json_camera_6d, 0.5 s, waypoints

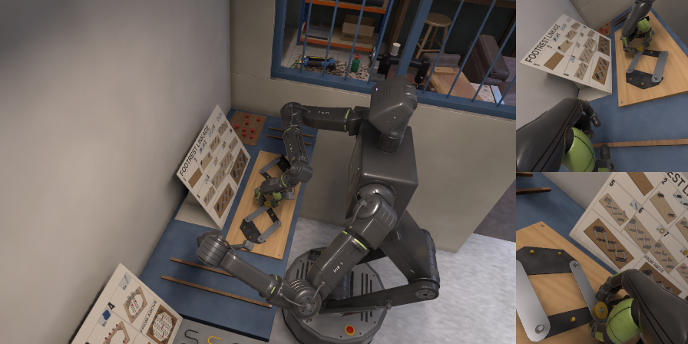R 40 126 1437, -5 71 71, -97 -21 15, 34, tips 15 22 124, 23 71 126, 6 72 125, -10 42 64, -22 40 58. L -132 269 1173, -4 70 71, 17 71 -69, 18, tips 17 -24 106, 17 -70 108, 6 -43 74, -10 -40 66, -21 -39 60. Base. Camera 1950, 4 -70 -71
{"right": {"position": [0.040, 0.126, 1.437], "rotation": [-0.252, 0.677, -0.691, -0.967, -0.211, 0.146], "gripper": 0.034, "thumb": [0.015, 0.022, 0.124], "index": [0.023, 0.071, 0.126], "middle": [0.006, 0.072, 0.125], "ring": [-0.010, 0.042, 0.064], "little": [-0.022, 0.040, 0.058]}, "left": {"position": [-0.132, 0.269, 1.173], "rotation": [0.984, -0.097, 0.146, 0.172, 0.708, -0.685], "gripper": 0.018, "thumb": [0.017, -0.024, 0.106], "index": [0.017, -0.070, 0.108], "middle": [0.006, -0.043, 0.074], "ring": [-0.010, -0.040, 0.066], "little": [-0.021, -0.039, 0.060]}, "base": [0.000, 0.000, 0.000]}

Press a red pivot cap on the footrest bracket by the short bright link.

{"right": {"position": [0.039, 0.117, 1.428], "rotation": [-0.252, 0.677, -0.691, -0.967, -0.211, 0.146], "gripper": 0.026, "thumb": [0.015, 0.026, 0.125], "index": [0.023, 0.067, 0.126], "middle": [0.006, 0.067, 0.125], "ring": [-0.010, 0.041, 0.065], "little": [-0.022, 0.039, 0.059]}, "left": {"position": [-0.132, 0.268, 1.173], "rotation": [0.984, -0.102, 0.145, 0.174, 0.706, -0.686], "gripper": 0.019, "thumb": [0.016, -0.023, 0.106], "index": [0.017, -0.071, 0.108], "middle": [0.006, -0.043, 0.074], "ring": [-0.010, -0.040, 0.065], "little": [-0.022, -0.040, 0.059]}, "base": [0.000, 0.000, 0.000]}
